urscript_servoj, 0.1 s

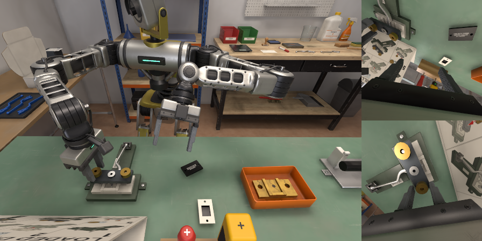R joints 93 13 -91 66 -87 91 -37, 533 -51 944, 0 0 -100, 100 -1 0, 38. L joints 89 56 -79 132 -122 83 -87, 451 167 1016, 64 -8 -76, -19 95 -26, 90. Torso joints 382. Base. Camera 811 259 1384, -78 -15 -60, -19 98 0
servoj([1.6182, 0.2243, -1.5934, 1.1480, -1.5203, 1.5808, -0.6387]) # right
rq_move(166) # right
servoj([1.5501, 0.9732, -1.3857, 2.3099, -2.1208, 1.4467, -1.5112]) # left
rq_move(46) # left
set_torso([0.382])
set_base([0.000, 0.000, 0.0000])

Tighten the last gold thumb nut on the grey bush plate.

servoj([1.6142, 0.2236, -1.5862, 1.1489, -1.5290, 1.5857, -1.1254]) # right
